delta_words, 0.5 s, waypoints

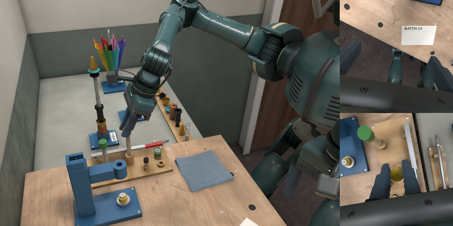R -114 502 645, -41 90 -13, -30 0 95, 20. L 252 410 309, 0 100 0, -55 0 83, 110. Base. Camera 1440, 1 57 82, 100 -1 0

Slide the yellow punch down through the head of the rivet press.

R right 2 up 121 near 28 cw 6 close 10 B500500500
